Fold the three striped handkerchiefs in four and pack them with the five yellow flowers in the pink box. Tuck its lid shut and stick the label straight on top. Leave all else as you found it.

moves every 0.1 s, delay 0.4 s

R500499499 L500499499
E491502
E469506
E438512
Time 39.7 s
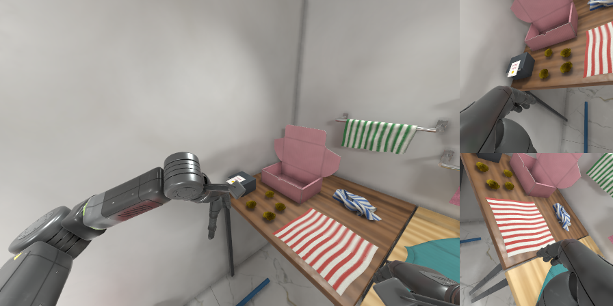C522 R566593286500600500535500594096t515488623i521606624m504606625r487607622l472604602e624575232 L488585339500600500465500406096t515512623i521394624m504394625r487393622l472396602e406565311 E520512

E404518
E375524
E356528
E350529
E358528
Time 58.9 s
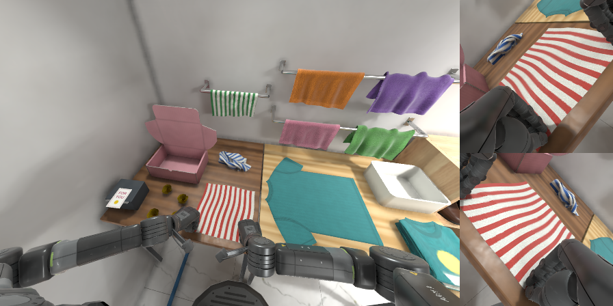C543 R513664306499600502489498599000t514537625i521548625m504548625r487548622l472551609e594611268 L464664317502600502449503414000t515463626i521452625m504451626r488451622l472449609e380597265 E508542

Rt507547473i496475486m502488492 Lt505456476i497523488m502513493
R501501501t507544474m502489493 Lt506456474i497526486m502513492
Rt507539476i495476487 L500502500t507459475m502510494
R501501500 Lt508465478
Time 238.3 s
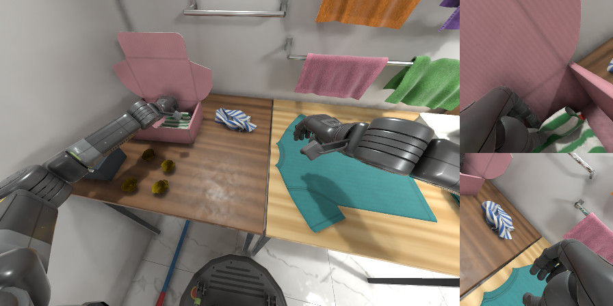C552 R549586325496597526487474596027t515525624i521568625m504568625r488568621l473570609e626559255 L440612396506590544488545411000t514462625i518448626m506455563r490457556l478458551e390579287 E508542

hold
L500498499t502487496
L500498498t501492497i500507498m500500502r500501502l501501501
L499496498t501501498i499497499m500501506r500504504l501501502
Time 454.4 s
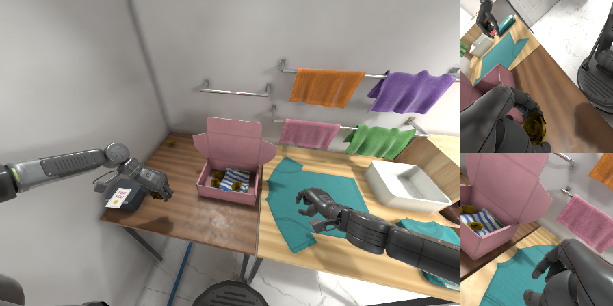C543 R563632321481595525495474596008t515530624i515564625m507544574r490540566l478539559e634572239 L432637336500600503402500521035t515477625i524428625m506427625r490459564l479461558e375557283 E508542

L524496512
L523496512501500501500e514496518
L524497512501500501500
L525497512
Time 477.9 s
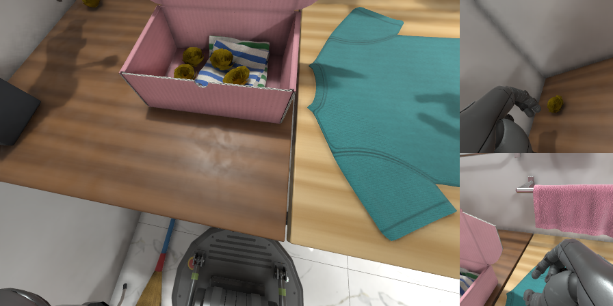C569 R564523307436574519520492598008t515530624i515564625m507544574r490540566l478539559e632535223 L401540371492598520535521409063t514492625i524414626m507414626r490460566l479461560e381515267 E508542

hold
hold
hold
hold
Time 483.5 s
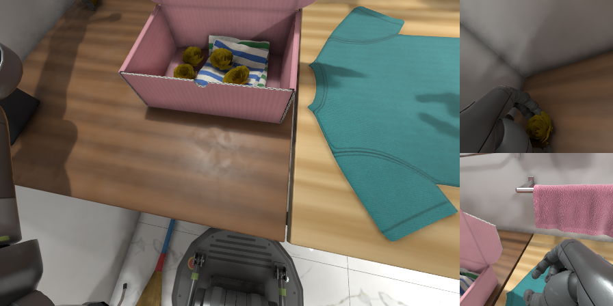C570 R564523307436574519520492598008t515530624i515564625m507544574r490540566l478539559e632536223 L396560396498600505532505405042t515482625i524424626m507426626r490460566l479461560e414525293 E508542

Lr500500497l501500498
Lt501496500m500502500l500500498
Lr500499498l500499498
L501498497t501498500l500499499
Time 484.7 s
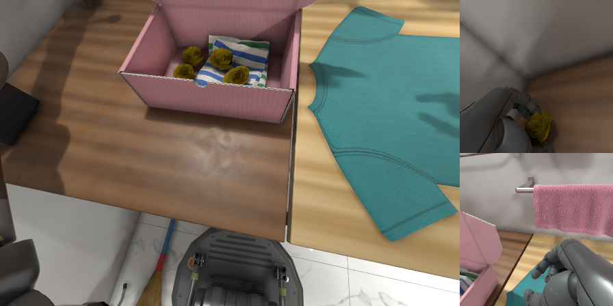C570 R564523307436574519520492598008t515530624i515564625m507544574r490540566l478539559e632536223 L396557395498600505532506405035t515480625i524428626m507431626r490460562l479461556e411524292 E508542

L505480484501499500500
L505481483
L505484482501500500500
L505486482
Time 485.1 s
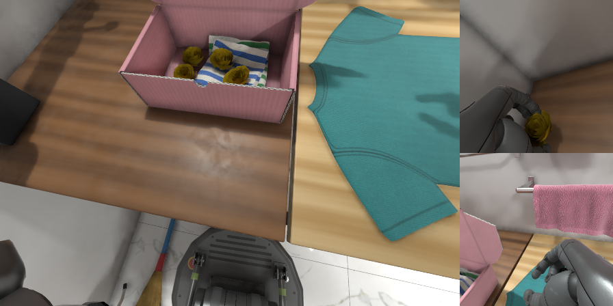C569 R564523307436574519520492598008t515530624i515564625m507544574r490540566l478539559e632536223 L398549390498600508532508406035t515480624i524428626m507431625r490460564l478460558e402518286 E508542

L504489481501499500500
L505490481
L506491480500499500500
L506492479
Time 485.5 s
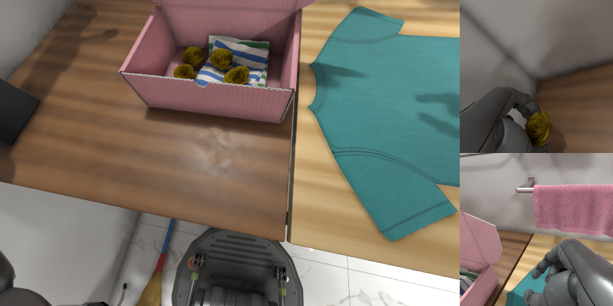C569 R564523307436574519520492598008t515530624i515564625m507544574r490540566l478539559e632536223 L400543383497600509533510406035t515480625i523428626m507431625r490460564l478460558e395515280 E508542

L506493478499499500500e490495487
L506494478
L506494477500499500500
L506496478500499500500
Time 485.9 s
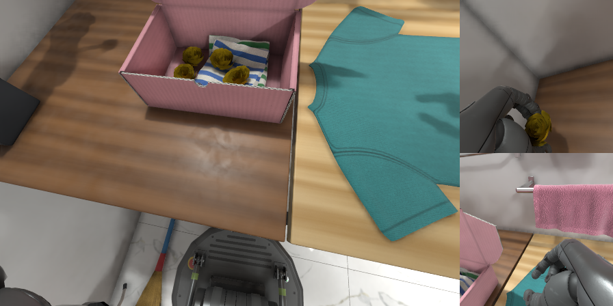C569 R564523307436574519520492598008t515530624i515564625m507544574r490540566l478539559e632536223 L402539376497599510534511407035t515480625i523428626m507431625r490460564l478460558e389514275 E508542

L505497482500499500500
L504498487
L502498492
hold
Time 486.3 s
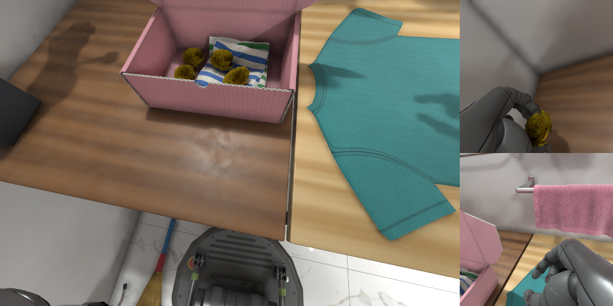C569 R564523307436574519520492598008t515530624i515564625m507544574r490540566l478539559e632536223 L404538368496599510536511407035t515480625i523428626m507431625r490460564l478460558e385513270 E508542

hold
hold
hold
hold
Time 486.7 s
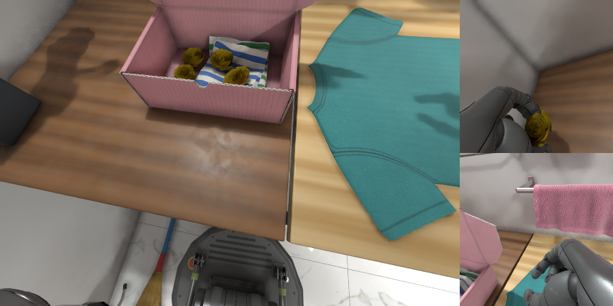C569 R564523307436574519520492598008t515530624i515564625m507544574r490540566l478539559e632536223 L405537364496599510536511407035t515480625i523428626m507431625r490460564l478460558e382514267 E508542

L500499501
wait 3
R500499499 L500499499
R500500499 L500500499
Re500498498 Le502495501
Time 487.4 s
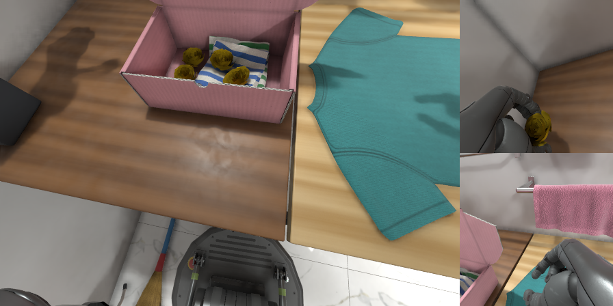C569 R564523307436574519520492598008t515530624i515564625m507544574r490540566l478539559e632536223 L405537364497599510536510407035t515480625i523428626m507431625r490460564l478460558e382513267 E508542

R500500500e500494495 L500500499e502492500
R500499499e500490493 Le502489500
Re500488491 L500500499e502488500
Re500486489 Le503485499
Re499483488 Le503482498
Re499482488 L500501499e504482498
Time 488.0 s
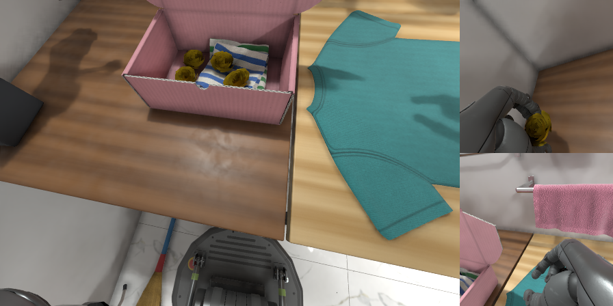C569 R564525308436574520520491598008t515530624i515564625m507544574r490540566l478539559e632537223 L405539365496599510536510407035t515480625i523428626m507431625r490460564l478460558e382514267 E508542

R500501500e499480488 Le504481498
Re499481489 Le505482499
Re498481490 Le505482499
Re498479490 Le505481499
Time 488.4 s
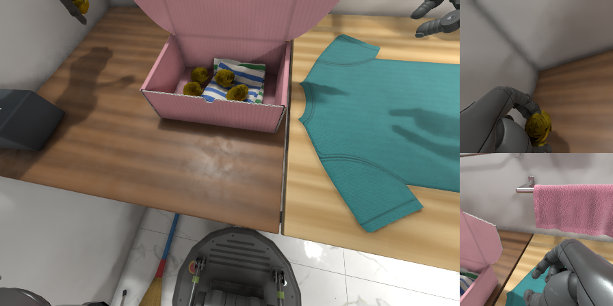C566 R565535313436574520520491598008t515530624i515564625m507544574r490540566l478539559e632541223 L406549371496599510536510407035t515480625i523428626m507431625r490460564l478460558e383518272 E508542

R500499498e498479491 Le506481499
Re498481492 Le506483500
Re497482493 Le506484500
Re497479493 L500498499e507482500
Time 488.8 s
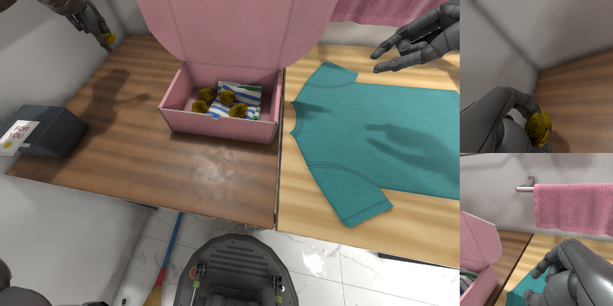C562 R567548321436574520520492598008t515530624i515564625m507544574r490540566l478539559e633545225 L408562379496599510536510407035t515480625i523428626m507431625r490460564l478460558e385522278 E508542

R500498499e497478493 Le508481500
Re497478494 L501499498500500500500e509481500
Re497479495 Le509482500
R500499499e497480496 L500499499e509483501
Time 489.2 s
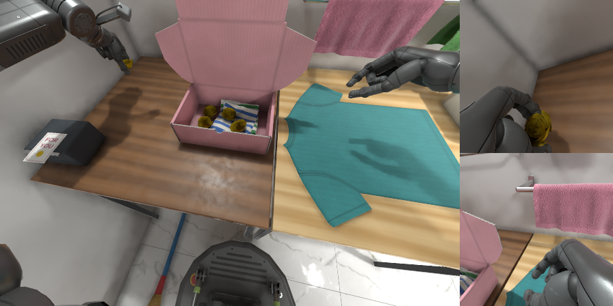C558 R568560328436574520521492598008t515530624i515564625m507544574r490540566l478539559e633549229 L409574386496599510535510407035t515480625i523428626m507431625r490460564l478460558e388528285 E508542

Re497482496 Le508485500
Re497484497 Le507488500
R500498499e497487498 L500497499e506491500
Re498491499 Le505493501
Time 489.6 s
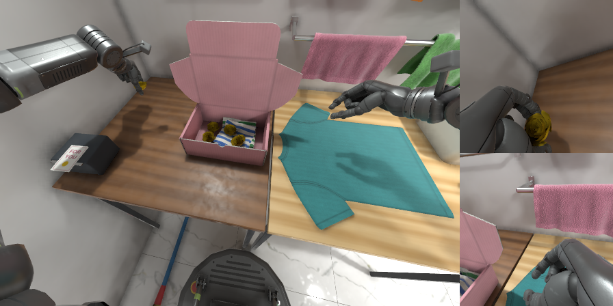C554 R569573336436574520521492597008t515530624i515564625m507544574r490540566l478539559e633554234 L411587394497599509535510407035t515480625i523428626m507431625r490460564l478460558e392533293 E508542

R500498499 L500497499
R500498499e499497500 Le502497500
Re500498499
hold
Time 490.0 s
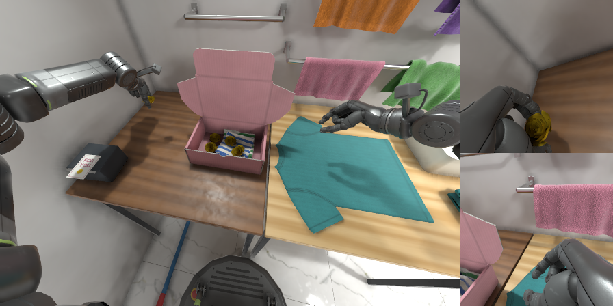C552 R570583341436574520521492597008t515530624i515564625m507544574r490540566l478539559e633557238 L412597400497600509535510407035t515480625i523428626m507431625r490460564l478460558e396538298 E508542

hold
hold
hold
hold
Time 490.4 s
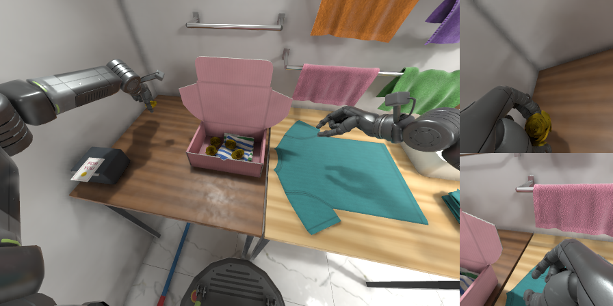C551 R571586343436574520521492597008t515530624i515564625m507544574r490540566l478539559e633558239 L412600402497599510535510407035t515480625i523428626m507431625r490460564l478460558e397539300 E508542

L499497493
L499496487500499500500
L498495479
L498494475499499499500
L499493472
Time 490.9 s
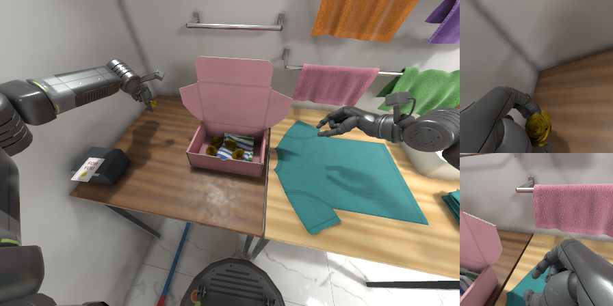C551 R570586342436574520521492597008t515530624i515564625m507544574r490540566l478539559e633558239 L412599402497599510535510407035t515480625i523428626m507431625r490460564l478460558e397539300 E508542

L501493471499499500500e483493482
L503493471499499500500
L504494472
L506495473498499499500
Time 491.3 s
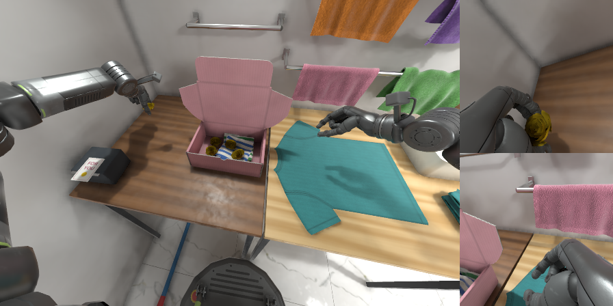C551 R570585342436574520521492597008t515530624i515564625m507544574r490540566l478539559e633558239 L411598395497600509536510407035t515480625i523428626m507431625r490460564l478460558e391538295 E508542

L507494475
L508495477499499499500
L509495479499499500500
L510496479499499500500
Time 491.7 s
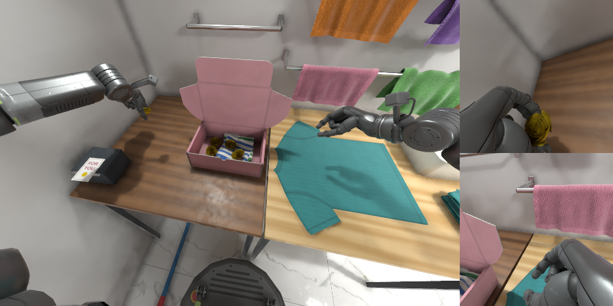C551 R571586343436574520521492597008t515530624i515564625m507544574r490540566l478539559e633558239 L412596384497600508537509408035t515480625i523428626m507431625r490460564l478460558e384536288 E508542

L513496479498499500500
L516496478e499494496
L519495479499499499500
L521496479
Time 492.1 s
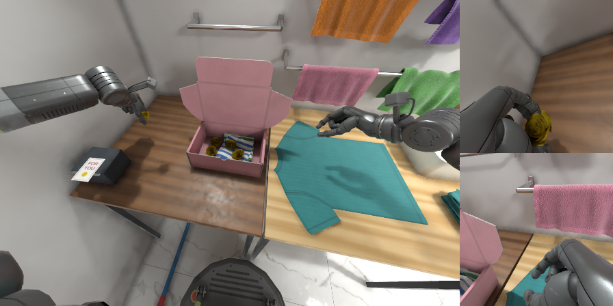C551 R571586343436574520521492597008t515530624i515564625m507544574r490540566l478539559e633558239 L415595375497600507539508408035t515480625i523428626m507431625r490460564l478460558e380536284 E508542

L523496480499499500500
L525497481499499500500
L526497482
L526498484499499499500
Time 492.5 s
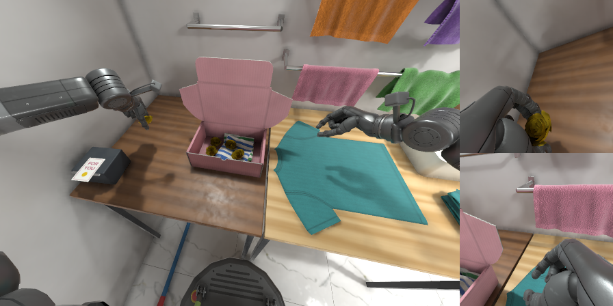C551 R571586343436574520521492597008t515530624i515564625m507544574r490540566l478539559e633558239 L421594367498600506540506409035t515480625i523428626m507431625r490460564l478460558e379535282 E508542

L526497486e511491510
L526498489498499500500
L526498492
L526498493
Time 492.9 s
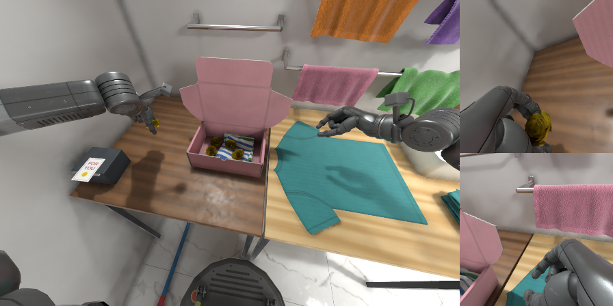C551 R571586343436574520521492597008t515530624i515564625m507544574r490540566l478539559e633558239 L430593359498600505541505409035t515480625i523428626m507431625r490460564l478460558e381534283 E508542

L526499494499500499500
L526499494499499499500
L527499495
L527499495e520494515
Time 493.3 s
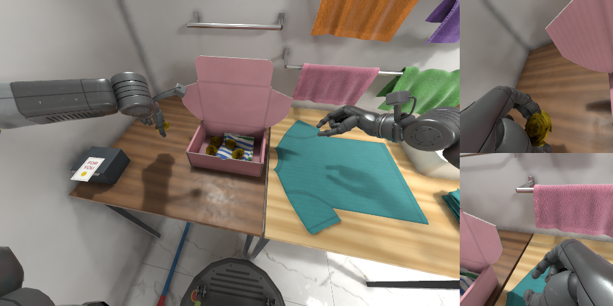C551 R570585343436574520521492597008t515530624i515564625m507544574r490540566l478539559e633558239 L441592354498600503542504410035t515480625i523428626m507431625r490460564l478460558e386530288 E508542

L527499495499499499500e522491514
L527499496e522493514
L527499496
L528498496
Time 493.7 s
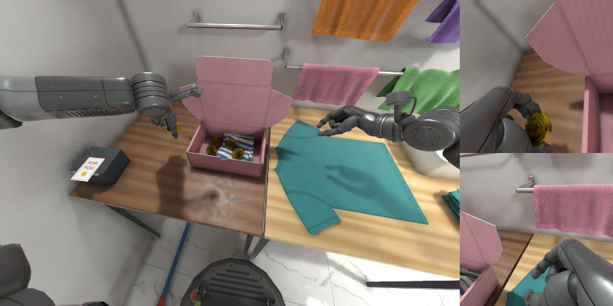C551 R570585343436574520521492597008t515530624i515564625m507544574r490540566l478539559e633558239 L451592352499600502543503410035t515480625i523428626m507431625r490460564l478460558e392528294 E508542

L527499496
L527499496499499499500
L526499496
L526500497e524496510
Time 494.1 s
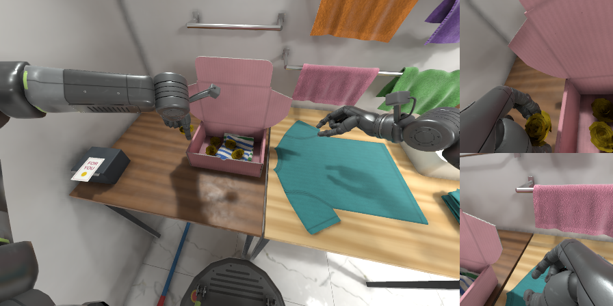C551 R570585343436574520521492597008t515530624i515564625m507544574r490540566l478539559e632558239 L462592351499600501544502410035t515480625i523428626m507431625r490460564l478460558e401526299 E508542

L526500498499499500500
L528503499
L529507500499499499500
L526511501
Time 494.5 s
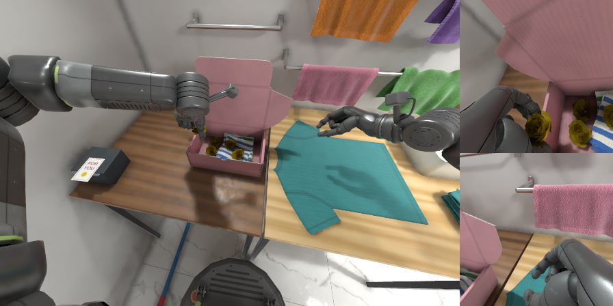C551 R570586343436574520521492597008t515530624i515564625m507544574r490540566l478539559e632558239 L473592349500600500545500411035t515480625i523428626m507431625r490460564l478460558e410526304 E508542

L522513501500499499500
L514515501
L507518500e511509505
L502522500e507509504
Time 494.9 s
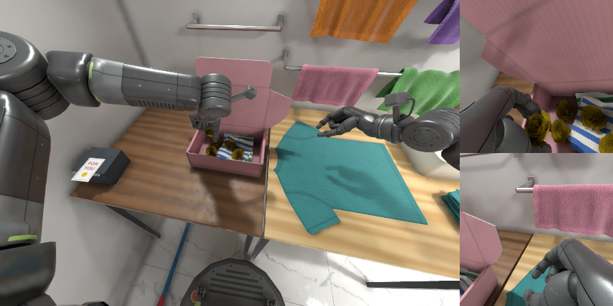C551 R570586343436574520521492597008t515530624i515564625m507544574r490540566l478539559e632558239 L485594349500600499546499411035t515480625i523428626m507431625r490460564l478460558e421526309 E508542

L500523500
L500521500
L500516500
L499509499
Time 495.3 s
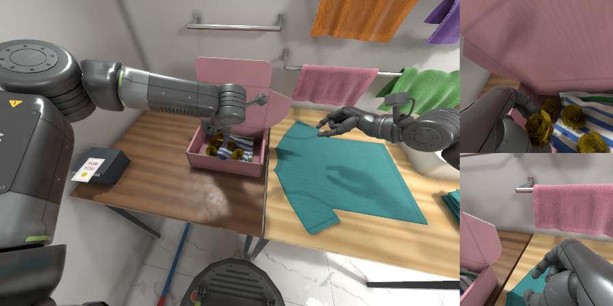C551 R570586343436574520521492597008t515530624i515564625m507544574r490540566l478539559e632558239 L491600350501600499547499412035t515480625i523428626m507431625r490460564l478460558e428529311 E508542

hold
hold
hold
hold
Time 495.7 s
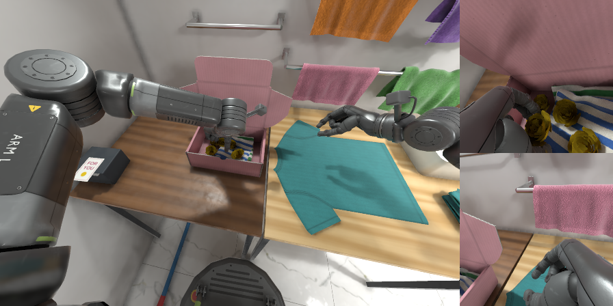C551 R570585342436574520521492597008t515530624i515564625m507544574r490540566l478539559e632558239 L492608350501600499547499412035t515480625i523428626m507431625r490460564l478460558e430533312 E508542

hold
L498499499
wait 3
L499499500
L499500500
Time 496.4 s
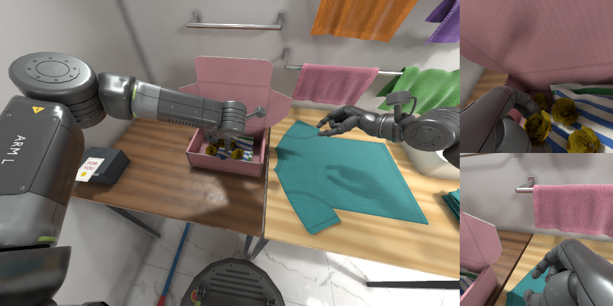C551 R570585342436574520521492597008t515530624i515564625m507544574r490540566l478539559e632558239 L492609350501600499547499412035t515480625i523428626m507431625r490460564l478460558e429534313 E508542

L499502499
L499504499499500500500
L499505499
L499505500
L500505500
L500505500
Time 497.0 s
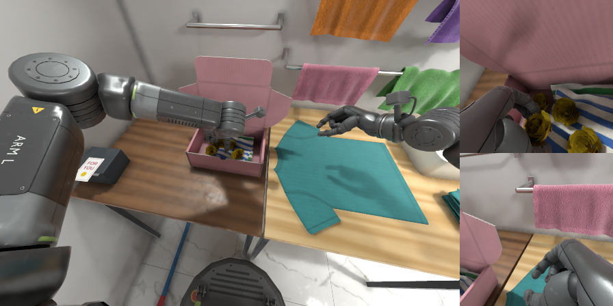C551 R570585342436574520521492597008t515530624i515564625m507544574r490540566l478539559e632558239 L491610350501600499547499412035t515480625i523428626m507431625r490460564l478460558e429534313 E508542

L499505499
L499505499
L499505499
L499504499
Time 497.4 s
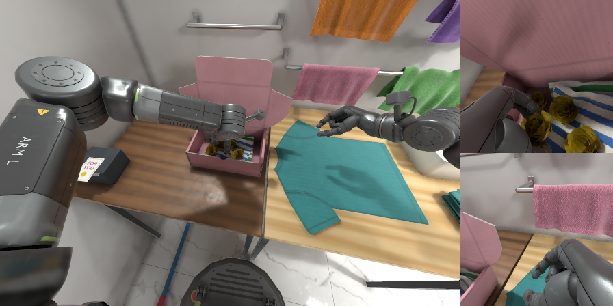C551 R570585342436574520521492597008t515530624i515564625m507544574r490540566l478539559e632558239 L492612350501600498547498412035t515480625i523428626m507431625r490460564l478460558e430536313 E508542

L499503499
hold
L499499500
hold
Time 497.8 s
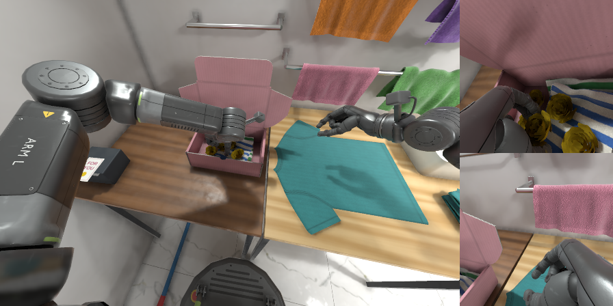C551 R570585342436574520521492597008t515530624i515564625m507544574r490540566l478539559e632558239 L492615350501600498547498412035t515480625i523428626m507431625r490460564l478460558e430537313 E508542

hold
Li500501500
Lt500499500
Lt500501500i500499500
Lt500502500i500499500m500498500
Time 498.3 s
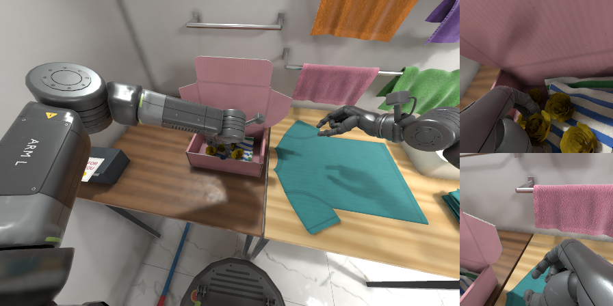C551 R570585342436574520521492597008t515530624i515564625m507544574r490540566l478539559e632558239 L492615350501600498547498412035t515480625i523428626m507431625r490460564l478460558e430538313 E508542

Lt500503500i500498500m500497500
Lt500503500i500497500m500496500
Lt500507500i500492500m500491500r500500501l500500501
Lm500491501
Lm500493500r500500501
Lt500501500
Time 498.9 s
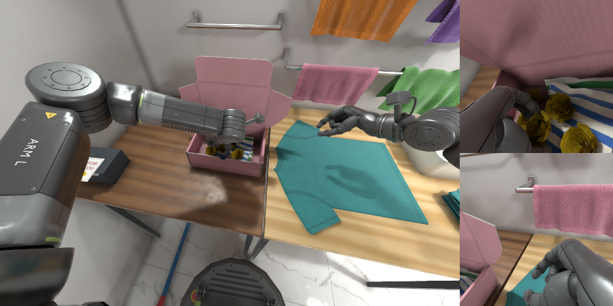C551 R570585342436574520521492597008t515530624i515564625m507544574r490540566l478539559e632558239 L492615350501600498547498412039t515482625i524426626m507429625r490460564l478460558e430538313 E508542

hold
Lr500500501
hold
hold
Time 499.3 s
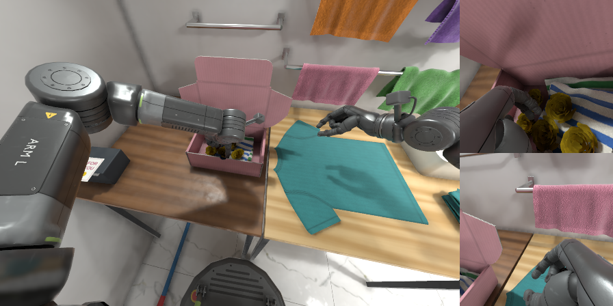C551 R570585342436574520521492597008t515530624i515564625m507544574r490540566l478539559e632558239 L492615350501600498547498412054t515488625i524419626m507419625r490460565l478460559e430538313 E508542

L499494499l501501501
L499488499e499490498
L498480499
L498475498
L497471498
L496470497
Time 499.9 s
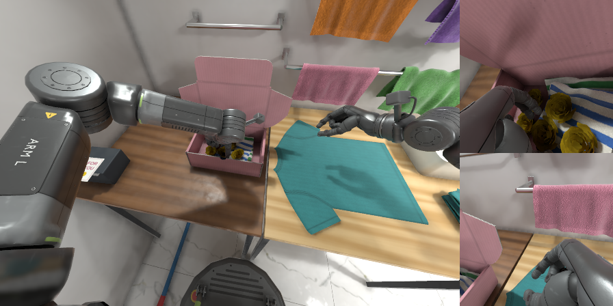C551 R570585342436574520521492597008t515530624i515564625m507544574r490540566l478539559e632558239 L492615350501600498547498412054t515488625i524419626m507419625r490460566l478461559e430537313 E508542

L493471497
L491474497
L491478498
L493484498e493489495
